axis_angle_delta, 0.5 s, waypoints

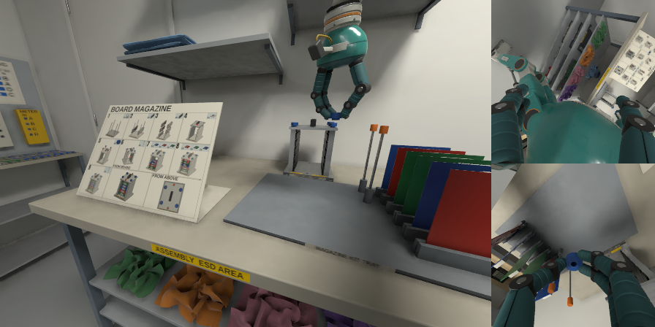R 294 -481 241, -4 -17 -98, 98 -22 0, 15, tips 0 -18 145, 12 15 146, -12 15 146. L 95 362 85, 40 -71 -58, 61 -27 75, 126, tips 0 75 145, 12 -74 147, -12 -74 147. Base. Head -46 16. Camera 174 -67 230, 67 -69 -28, -72 -70 0

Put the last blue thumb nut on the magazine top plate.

right position: -2.1 -11.7 2.4; rotation: -0.01 0.00 1.00 32.4; gripper: 0.1; thumb: 0.0 1.7 -0.7; index: 0.0 -1.4 -0.5; middle: 0.0 -1.5 -0.6
left position: -0.1 0.0 0.0
base: 0.0 0.0 0.0
